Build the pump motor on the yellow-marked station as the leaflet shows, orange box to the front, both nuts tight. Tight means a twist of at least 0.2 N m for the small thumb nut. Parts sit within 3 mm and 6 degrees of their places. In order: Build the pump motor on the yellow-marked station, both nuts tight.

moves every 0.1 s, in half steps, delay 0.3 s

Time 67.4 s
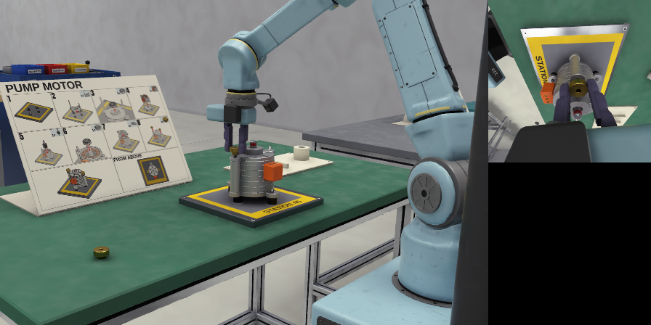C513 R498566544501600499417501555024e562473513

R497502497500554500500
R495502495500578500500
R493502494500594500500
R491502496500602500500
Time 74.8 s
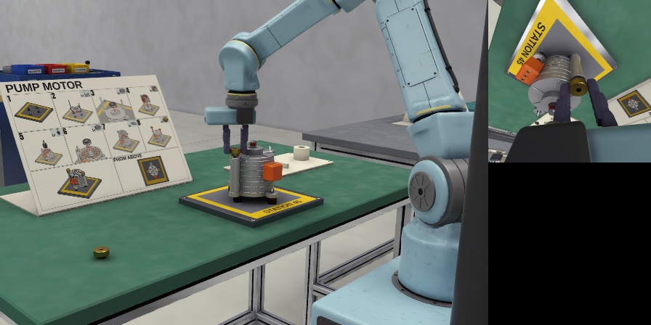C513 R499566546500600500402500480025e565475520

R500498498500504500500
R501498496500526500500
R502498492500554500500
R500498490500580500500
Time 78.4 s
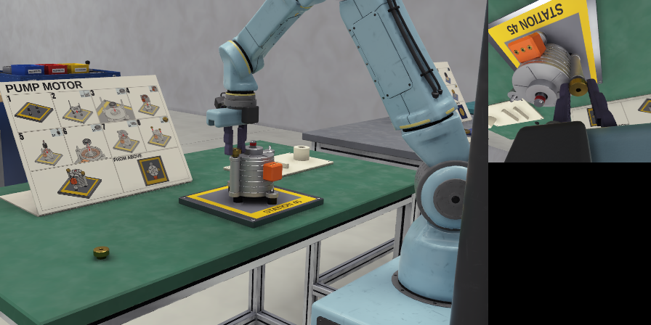C513 R498566548500600500425500434024e542474492

R500500500500500500500
hold
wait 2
R500500500500500500510
R500500500500500500509
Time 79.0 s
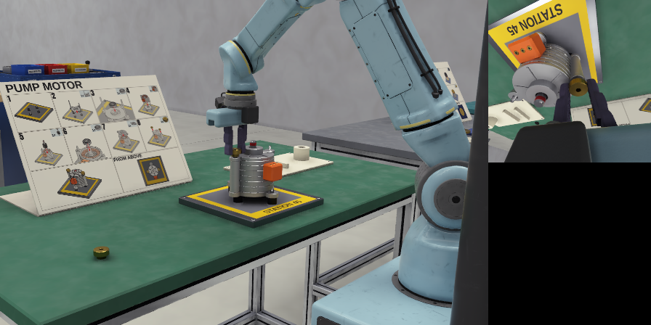C513 R498566548500600500424500435024e542474492

hold
hold
R500500500500492500500
R501500504500468500500
R500498508500442500500
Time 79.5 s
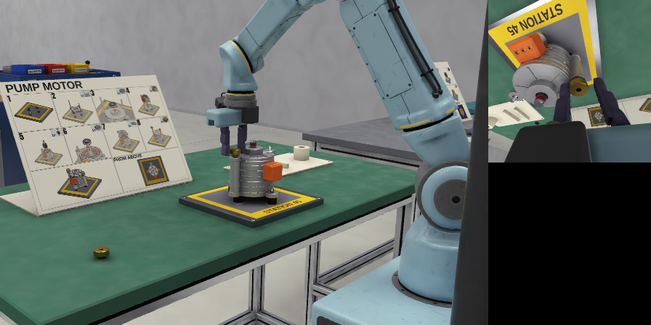C513 R498566548500600500424500435033e542474492

R494498509500418500500
R488500508500402500500
R485500505500392500500
R484500500500388500500
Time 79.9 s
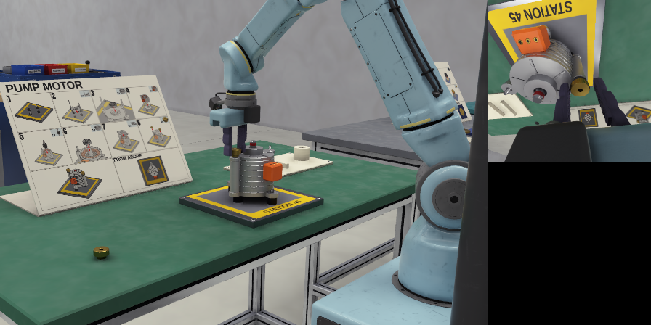C513 R498566549500600500442500419033e543474494

R484500497500386500500
R485500495500388498500
R486500491500388498500
R488500487500386500500
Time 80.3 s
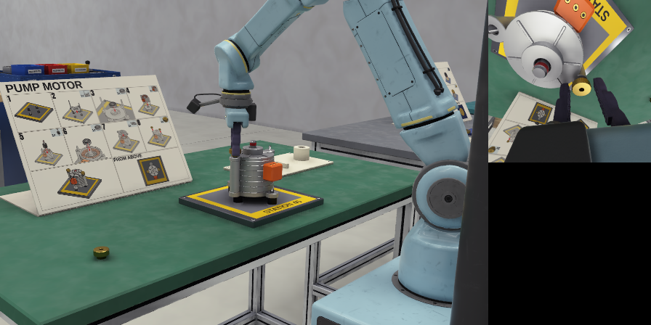C513 R495566549500600500518500402033e545474499

R493500486500388500500
R497500485500388500500
R500500484500390500500
R501500484500388500500
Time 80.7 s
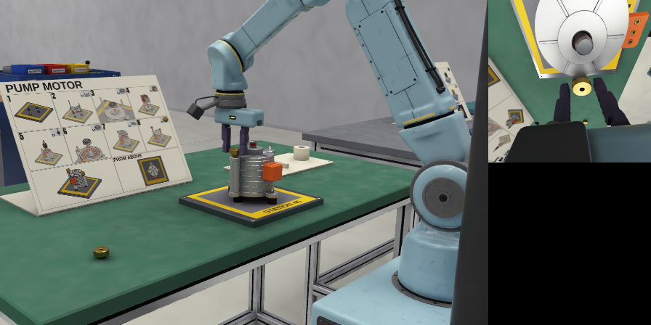C513 R492566548500600500587500450033e547474503

R505500485500388498500
R509500488500390498500
R510500490500394500500
R512500492500396500500
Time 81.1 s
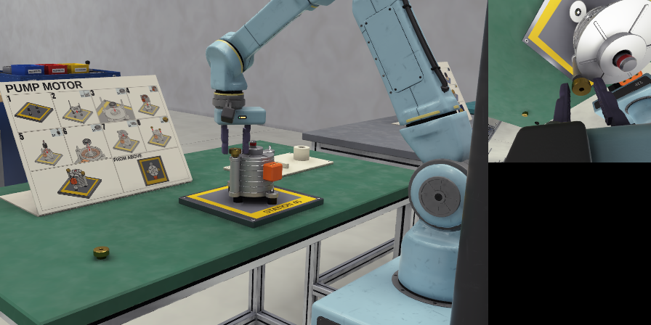C513 R492566544500600499595500533033e550474505

R513500495500396500500
R515500497500396500500
R516500500500396500500
R516500501498398500500
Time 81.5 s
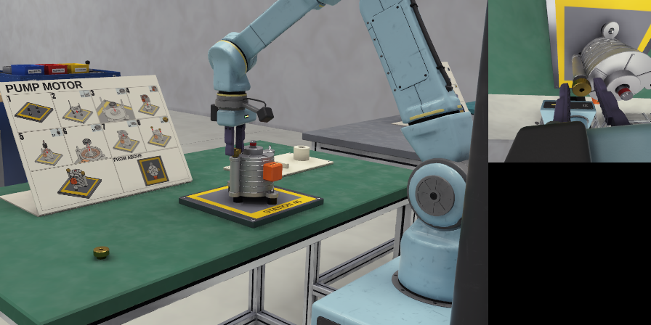C513 R494566542501600500539500592033e554473507

R513500507500398500500e523502524
R512500511500398500500
R510500510500402500500
R504500509500420500500
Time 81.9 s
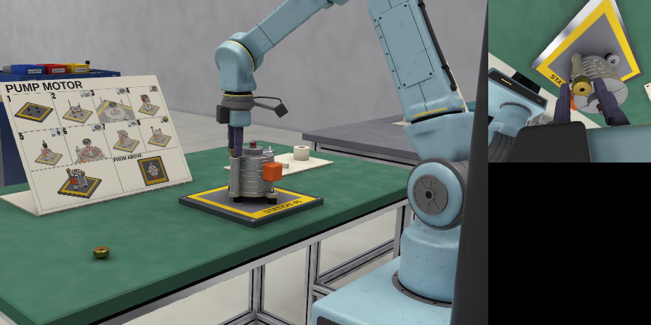C513 R497566542501600499462501592033e559472510

R500500508500438500497
R499500506498468500500
R497500503500492500487
hold
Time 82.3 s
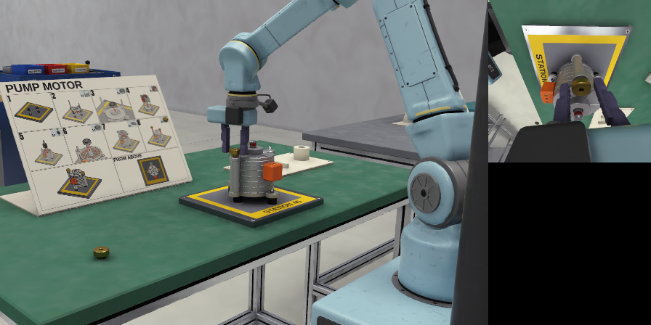C513 R499566543501600500414501551033e563473514

hold
R500500500500502500491
hold
hold
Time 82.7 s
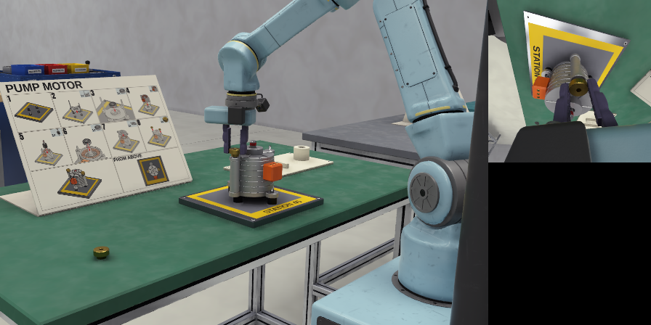C513 R499566545501600500405501532025e563474516

R500500498500508500500
R499500496500532500500
R497500493500558500500
R495500493500580500500
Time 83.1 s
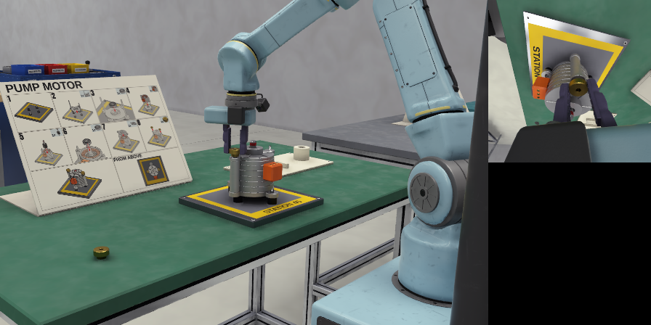C513 R499566545501600500405501532024e563474516

R492500492500596500500
R491500494500602500500
R489500495500604500500
R488500497500602500500
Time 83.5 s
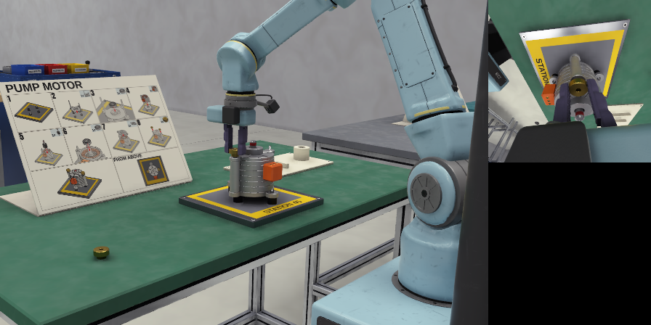C513 R498566544501600500426501567024e561473513

R488500499500602500500
R487500501500604500500
R489500504500606500500
R489500506500606500500
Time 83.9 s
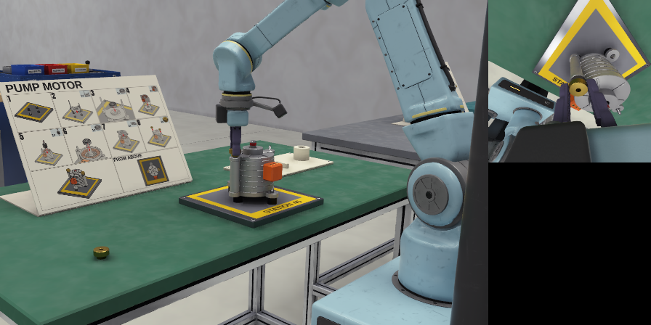C513 R496566543501600499495501600024e557473509

R490500508500606500500
R492500508500606500500
R494500511500608500500
R497500512500610500500
